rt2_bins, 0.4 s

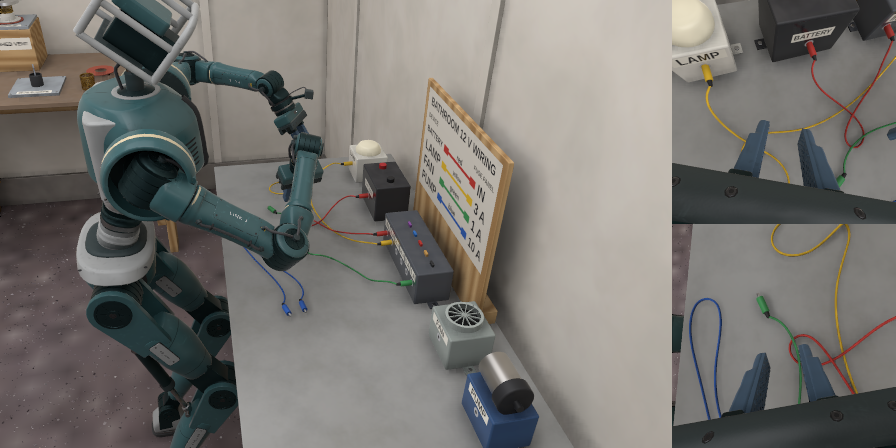R 383 92 101, -12 42 -90, 97 25 -1, 32. L 454 270 152, 46 -29 -84, -50 -86 2, 32. Base. Camera 167 -1312 957, 19 81 -56, 98 -21 3

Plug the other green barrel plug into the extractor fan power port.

0 106 167 109 129 128 170 180 128 128 128 128 128 128 180 128 128 128
